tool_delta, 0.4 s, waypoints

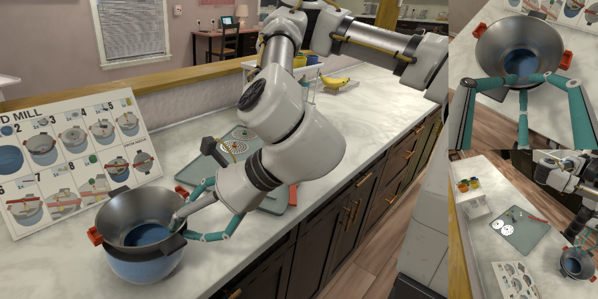R -73 387 407, -63 74 24, 67 36 65, 21, tips 0 -17 200, 15 9 200, -14 9 199. Base. Camera 504, 1 48 88, 100 -2 0

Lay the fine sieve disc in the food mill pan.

R524505462500500500506t500496500i502502500m496501501 B500500500
